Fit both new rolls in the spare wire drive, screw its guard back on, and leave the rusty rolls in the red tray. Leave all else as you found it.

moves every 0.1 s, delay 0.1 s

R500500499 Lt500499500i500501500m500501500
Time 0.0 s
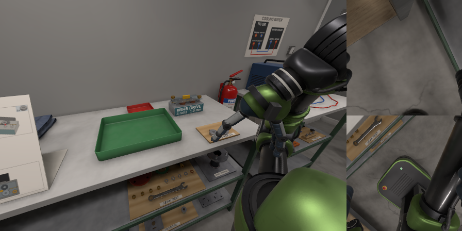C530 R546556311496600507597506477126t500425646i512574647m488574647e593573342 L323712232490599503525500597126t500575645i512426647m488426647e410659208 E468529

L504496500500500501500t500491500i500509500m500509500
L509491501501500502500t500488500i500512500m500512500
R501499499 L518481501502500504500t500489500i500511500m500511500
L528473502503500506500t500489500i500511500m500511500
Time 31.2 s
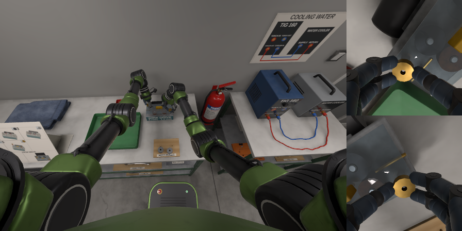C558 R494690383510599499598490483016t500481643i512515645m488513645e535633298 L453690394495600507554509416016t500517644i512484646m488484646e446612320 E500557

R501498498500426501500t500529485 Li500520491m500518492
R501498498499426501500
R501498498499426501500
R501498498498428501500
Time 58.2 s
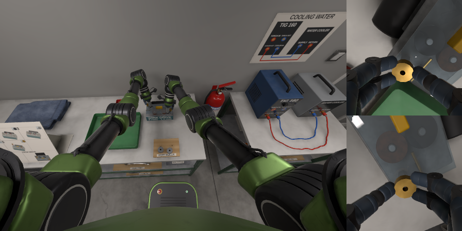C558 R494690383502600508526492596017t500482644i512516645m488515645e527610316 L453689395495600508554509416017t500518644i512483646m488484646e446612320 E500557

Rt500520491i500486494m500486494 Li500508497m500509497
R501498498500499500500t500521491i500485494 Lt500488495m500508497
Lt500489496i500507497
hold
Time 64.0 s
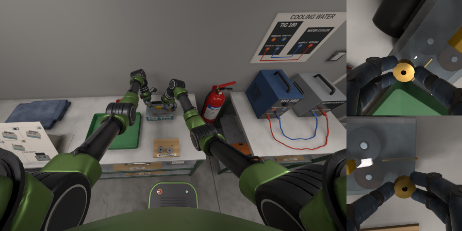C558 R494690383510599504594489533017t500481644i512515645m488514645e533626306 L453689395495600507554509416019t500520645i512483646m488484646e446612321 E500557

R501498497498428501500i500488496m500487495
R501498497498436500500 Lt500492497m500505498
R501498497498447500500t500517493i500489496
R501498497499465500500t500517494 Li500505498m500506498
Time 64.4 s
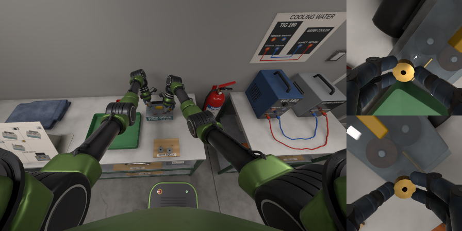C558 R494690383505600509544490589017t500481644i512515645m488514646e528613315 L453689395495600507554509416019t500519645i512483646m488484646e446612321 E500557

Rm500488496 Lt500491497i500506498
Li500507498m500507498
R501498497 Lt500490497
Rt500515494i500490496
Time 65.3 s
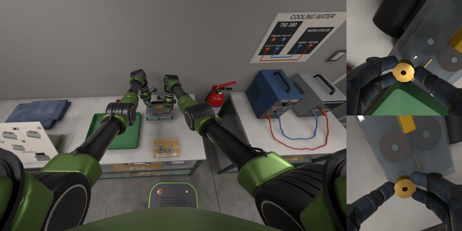C558 R494690383503600509523491597017t500481644i512516645m488515646e526609316 L453689395494600507557509418019t500519645i512484646m488484646e445612320 E500557

L501498499501455500500
L501498499501441500500t500491497m500506498
Rt500512495 L501498499501432499500
Rt500511496m500491497 L501498499501428499500
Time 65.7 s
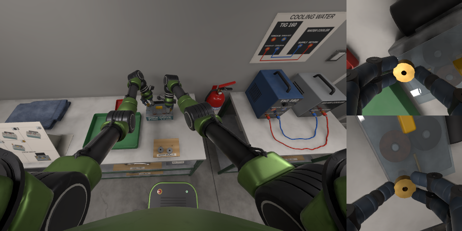C558 R494690383503600509523491597017t500481644i512516646m488515646e526609317 L453689395490599504592510463019t500520645i512484646m488484646e443622313 E500557

Ri500492497 L500498499501427499500
L500498500501426499500
L500498500501426499500
L500498500501426499500
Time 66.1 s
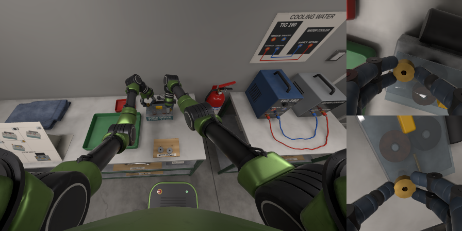C558 R494690383503600509523491597018t500481644i512516645m488515646e526609316 L453689395491599495590510543019t500520645i512484646m488484646e444632303 E500557

L499498499502426500500
L499498499502430500500
L500498500502450500500
L500498500502472500500
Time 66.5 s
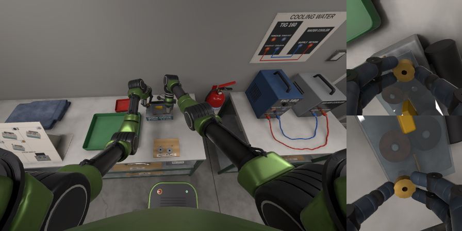C558 R494690383503600508523491597018t500481644i512516645m488515646e526609316 L453689395497600491535509593019t500520645i512484646m488484646e446637297 E500557

L500498499
hold
hold
hold
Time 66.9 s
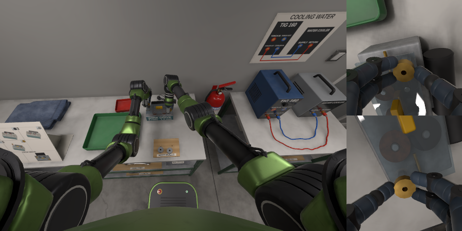C558 R494690383503600509523491597018t500481644i512516645m488515646e526609317 L453689395498600492526508596019t500520645i512484646m488484646e447638296 E500557

Rt500506498i500496499m500495498 Lt500495499i500503499m500503499
R501498498500501500500t500501500i500499500m500499500 L500498499500501501500t500501500i500501500m500501500
R501498498500503500500t500499500i500501500m500501500 L500497499500503500500t500502500i500499500m500499500
R501498497500509500500t500498500i500503500m500503500 L500497499500508500500t500503500i500497500m500497500
R500498498500525500500t500497500i500504500m500504500 L500497498500525500500t500503500i500496500m500496500
R500497498500544500500i500503500 L501498498499544500500
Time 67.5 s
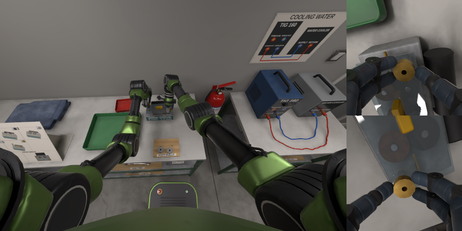C558 R494689383503600508528491596023t500478645i512518646m488518646e527611316 L453689395497600492532508595024t500523645i512482646m488482647e446638296 E500557

R501497498501557501500t500499500i500502500m500502500 L502498498499558500500t500501500i500497500m500496500
R501498498501564501500i500502500m500504500 L502498498500564500500i500497500
R501499498500565501500t500499500i500503500 L502498499500565499500
R500499498500566501500 L502499498500566499500
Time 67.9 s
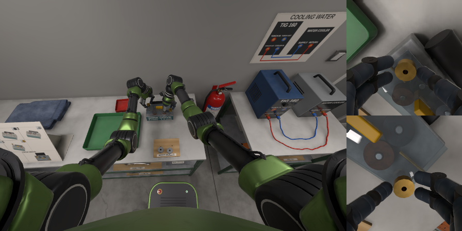C558 R494689383508599506579490561028t500477645i512521646m488521646e532623308 L453688395491599495581510558029t500524645i512478646m488478647e444634301 E500557

R500499498500566501500i500502501 L501498499500566499500m500499500
R500499498501566501500 L500499499500566499500
R500499499501566501500 L500499498500566499500
R500500499501566501500 L501499498499567499500
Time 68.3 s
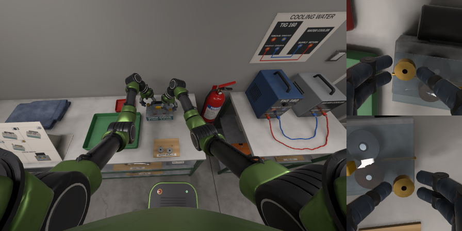C558 R495689383510600499599490491031t500476645i512524647m488523646e535633299 L453689395490599502599510488030t500524645i512477646m488477647e443625310 E500557

R500500499501566501500 L501499497499567500500
R500501499501563501500 L501499497499563500500
R500500500501546501500t500500501 L502499497499545500500
L502498497499525500500
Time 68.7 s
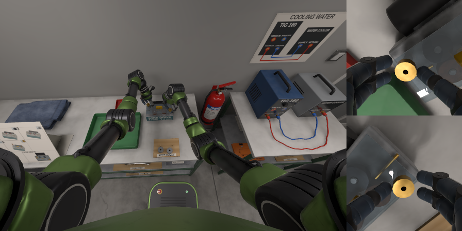C558 R495689383506600493568490428031t500476645i512524647m488523646e534637293 L452689395493600507565510425030t500524645i512477646m488477647e445614319 E500557

hold
L500498497500503500500
hold
hold
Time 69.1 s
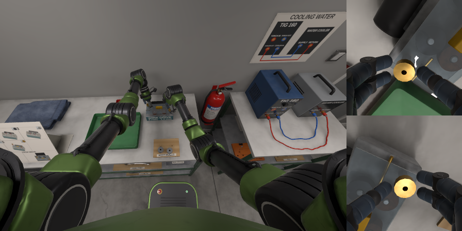C558 R494689384505600493557491419031t500476646i512524647m488523646e534637292 L453689395495600508554509416030t500524645i512477646m488477647e446612320 E500557

hold
R501499498t500506500i500495500m500496501 L501499498t500495500i500504500m500505500
R501499498500500499500
Ri500495500m500495500 Lt500495500i500504500m500505500
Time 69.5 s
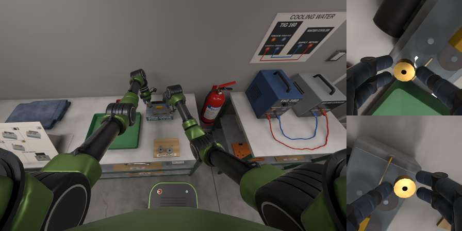C558 R494689383505600493557491419024t500479646i512520647m488521647e534637292 L453689395495600507554509416024t500521645i512480646m488480647e446612321 E500557

R501499498500496500500t500507497i500496498m500496498 Lt500497499i500501500m500502499
R501500498500477500500t500502499i500498500m500498500 Lt500490496i500506498m500506497
R501500498500455500500 Lt500484493i500511496m500511496
R500499497500438500500t500502499i500501500
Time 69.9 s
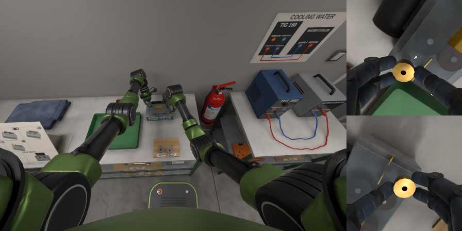C558 R495689383507600494572490432021t500479646i512518646m488518647e535637293 L453689395495600507554509416018t500518644i512483645m488484645e446612320 E500557

R500499497499430500500t500503500i500500501 Lt500484493i500510496m500511496
R499499497499427501500i500500501 Lt500484493i500510496
R500499498499426501500t500504499i500499500 Lt500483493i500512496m500512496
R500499497499426502500t500505499 Lt500482493m500513496
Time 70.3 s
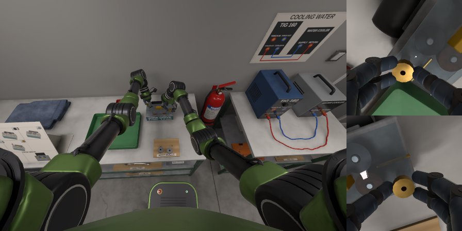C558 R494689383511599501599489503022t500479646i512518647m488518647e534631301 L453689395495600507554509416017t500518644i512484645m488484645e446612320 E500557

R501498497499426501500
R501498497498426501500t500505499
R502498497498428501500 Lt500483493i500511496m500512495
R502498497498436501500 Lt500484494m500511496
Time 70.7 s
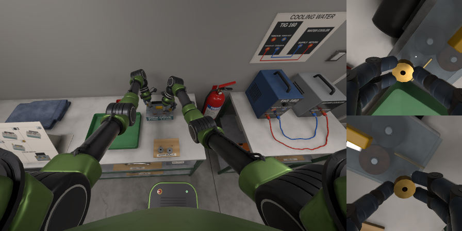C558 R494690383507599508565490575021t500480646i512517647m488518647e531619311 L453689395495600507554509416017t500518644i512484645m488484646e446612321 E500557

R502498497498448500500t500505499 Lt500485494i500510496
R502498497499466500500 Lm500510496
R502497497499482500500t500505498m500500499 Lt500486495i500509497
Rt500506498
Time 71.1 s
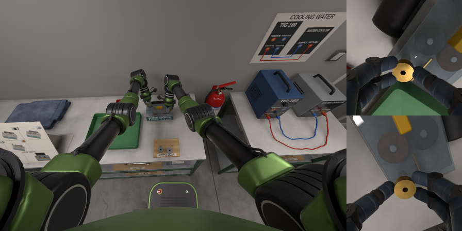C558 R494690383502600508525491597020t500481646i512518647m488518647e527610316 L453689395495600507554509416017t500518644i512484645m488484646e446612321 E500557

Rm500499499
hold
Lm500509497
Lt500486495i500508497
L501497498500498500500
Rm500498499 L501498499500487500500
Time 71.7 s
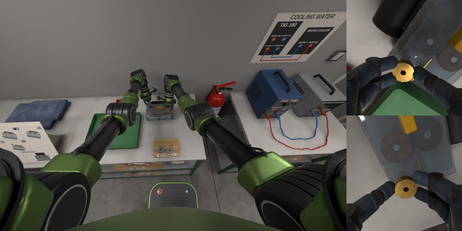C558 R494690383502600508523492597020t500481646i512518647m488519647e527609317 L453689395495600507554509416017t500518644i512484645m488484646e446612320 E500557

L501498499500472500500
Rm500497499 L501498499501454500500
Rm500497500 L501498499501440500500
Ri500498499 L501498500501432499500
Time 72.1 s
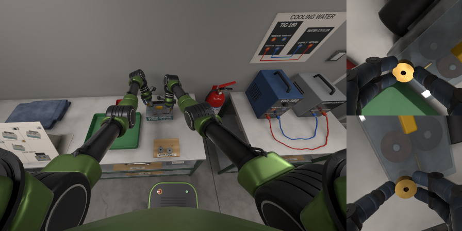C558 R494690383502600508523492597020t500481646i512518647m488518646e526609317 L453689395492600505578509438017t500518645i512484645m488484646e444619316 E500557

L500498500500428499500t500487496i500507498
L500498500501427499500
L500497500501426499500
Rm500497499 L500498499501426499500t500487495i500506498m500508497
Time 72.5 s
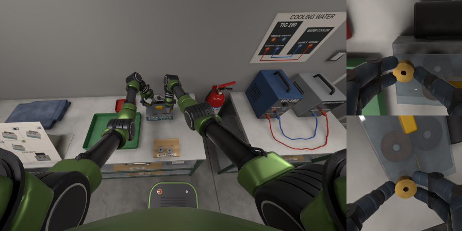C558 R494690383502600508523492597020t500481646i512518647m488518647e526609317 L453689395490600498599510513017t500519645i512484645m488484646e443630305 E500557

Rt500505498 L500498499501426500500t500488495i500505498m500507497
Ri500498499 L500498499501426500500t500489496m500506498
L500498499502430500500t500490497i500504499
L500498499502449500500t500488496i500505498
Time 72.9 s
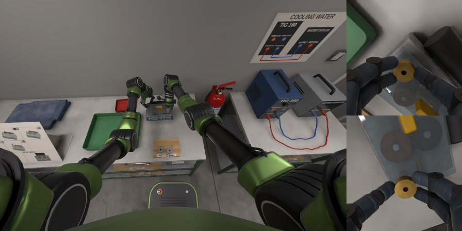C558 R494690383502600508523492597020t500481645i512518646m488518647e526609316 L453689395495599491558510581018t500519645i512484646m488484646e446636298 E500557

Ri500498500 L500498499502471500500
hold
Rm500497499
Lt500490496i500505498
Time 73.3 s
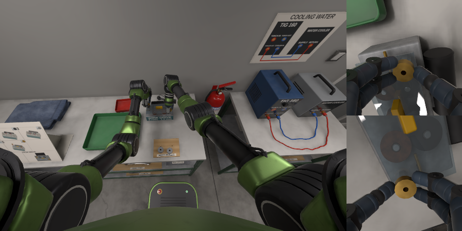C558 R494690383502600508523492597020t500481645i512518647m488518647e526609316 L453689395498600492527509596018t500519645i512484646m488484646e447638296 E500557

hold
Rt500499499i500504500m500504500 Lt500495498i500502499m500503499
Rt500498499i500505500m500505500 Lt500500501i500501500m500501500
R501498498501502500500t500497499i500506499m500505499 L500498498500502500500t500501500i500499500m500499500
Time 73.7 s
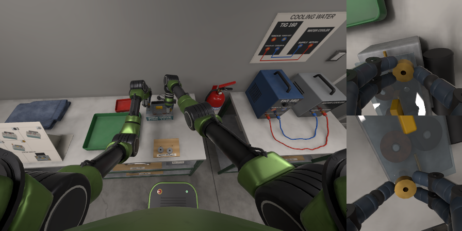C558 R494689383502600508523492597024t500479645i512520647m488520647e527609317 L453689395498600492526508596019t500520645i512483646m488483646e447638296 E500557

R501497498501504500500i500503500m500503500 L500497499500505500500t500502500i500497500m500497500
R501498497500516500500t500498500m500502500 L501497499500516500500t500503499i500496500m500496500
R501497498500535500500t500498501 L501497498500535501500
R501498498500552500500t500498501 L501498498500551501500m500497500
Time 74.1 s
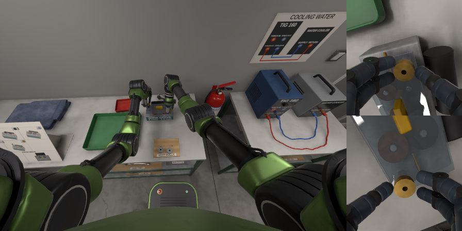C558 R494689383504600508538491592029t500477645i512523647m488523646e528613315 L453688395496600492541509591026t500523645i512480646m488480646e446637297 E500557

R501498498500561500500 L502498498500561500500t500501500i500498500m500497500
R500498498501565501500 L502499499500565499500
R500498498501566501500 L502498499500566499500
R500499498501566501500 L501499499500567499500t500501501i500499501
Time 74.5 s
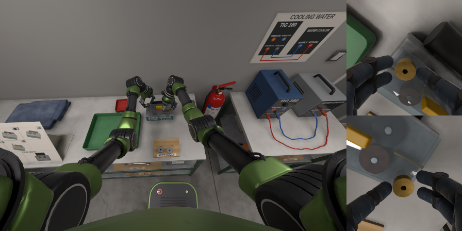C558 R494689383509599504588490545031t500476645i512523647m488523646e533625306 L453688395491600496590510542029t500524645i512478646m488477646e444633303 E500557

R500499498500566501500 L501498498500567499500i500499501
R500499499500566501500 L501498498500567499500
R500500499501566501500 L501499498500566499500
R500500499501566501500 L501499498499566499500
